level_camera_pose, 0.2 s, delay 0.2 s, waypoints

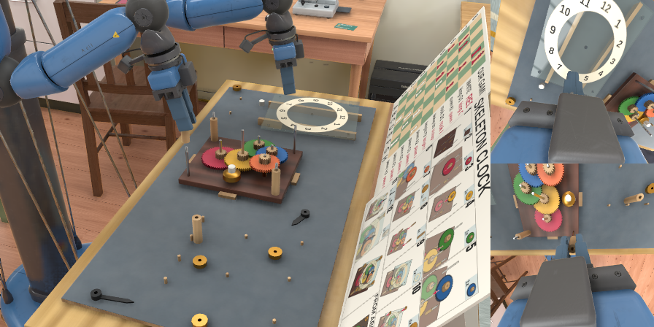R -117 527 927, 25 97 -5, -16 -1 -99, 16. L 107 595 1208, 17 98 -5, 2 -6 -100, 0. Base. Camera 685, 0 56 83, 100 0 0
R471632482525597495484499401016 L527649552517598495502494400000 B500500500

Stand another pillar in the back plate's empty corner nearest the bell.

R471634482525597496484500401000 L527648552
